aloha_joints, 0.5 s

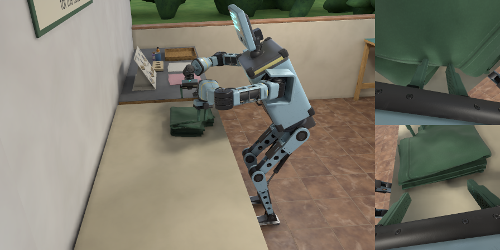R joints 102 60 -81 100 128 -58 -68, 508 -191 907, -1 79 -61, 100 1 0, 110. L joints 121 30 -98 113 83 -85 14, 460 99 872, 10 4 -99, -93 -34 -11, 35. Torso joints 380. Base. Camera 619 1917 1764, -3 -89 -46, -100 5 -3
[2.105, 0.515, -1.703, 1.967, 1.445, -1.481, 0.246, 0.32, 1.787, 1.049, -1.417, 1.737, 2.240, -1.008, -1.182, 1.00, 0.380, 0.000, 0.000, 0.000]

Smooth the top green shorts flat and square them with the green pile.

[2.087, 0.513, -1.716, 1.961, 1.423, -1.465, 0.246, 0.32, 1.678, 1.027, -1.379, 1.620, 2.426, -0.998, -1.404, 1.00, 0.380, 0.000, 0.000, 0.000]
